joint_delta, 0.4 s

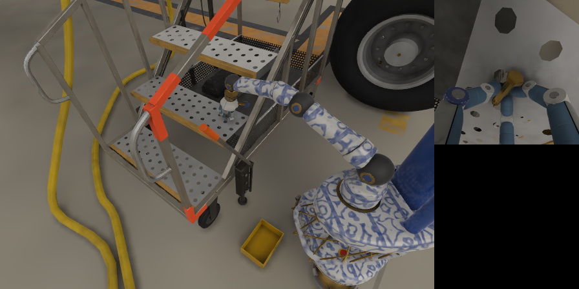R joints 54 64 18 37 -22 66 -87, 518 -537 617, 13 -24 -96, 71 70 -8, 15, tips 0 -17 147, 12 8 143, -13 8 147. Torso joints 198. Camera 592 448 1483, 0 -67 -74, -99 9 -8

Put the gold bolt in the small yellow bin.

R500504500500500497500485t500514494i491493496m513493492
